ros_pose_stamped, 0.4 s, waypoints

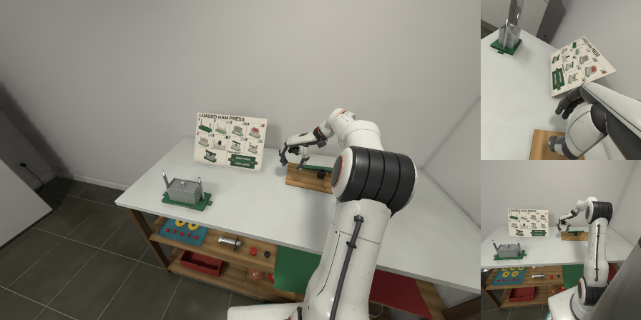R 681 -137 115, 0 1 -100, 68 73 1, 52, tips 21 30 177, 34 103 178, 9 103 178, -14 57 94, -31 55 84. Base. Camera 29 151 625, 81 -4 -59, -5 -100 0
pose: {position: {x: 0.6811, y: -0.1372, z: 0.1153}, orientation: {x: -0.365, y: -0.931, z: -0.006, w: 0.004}}
gripper: {position: 0.0516}
thumb: {thumb_x: 0.0214, thumb_y: 0.0300, thumb_z: 0.1767}
index: {index_x: 0.0341, index_y: 0.1029, index_z: 0.1779}
middle: {middle_x: 0.0088, middle_y: 0.1030, middle_z: 0.1778}
ring: {ring_x: -0.0138, ring_y: 0.0568, ring_z: 0.0939}
little: {little_x: -0.0306, little_y: 0.0554, little_z: 0.0845}
base: {forward: 0.0000, left: 0.0000, turn_left: 0.000}

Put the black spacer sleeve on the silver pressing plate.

pose: {position: {x: 0.6975, y: -0.2991, z: 0.0895}, orientation: {x: -0.395, y: -0.919, z: -0.002, w: 0.005}}
gripper: {position: 0.0514}
thumb: {thumb_x: 0.0216, thumb_y: 0.0302, thumb_z: 0.1767}
index: {index_x: 0.0340, index_y: 0.1030, index_z: 0.1779}
middle: {middle_x: 0.0088, middle_y: 0.1035, middle_z: 0.1778}
ring: {ring_x: -0.0138, ring_y: 0.0567, ring_z: 0.0939}
little: {little_x: -0.0304, little_y: 0.0554, little_z: 0.0846}
base: {forward: 0.0002, left: 0.0001, turn_left: 0.000}
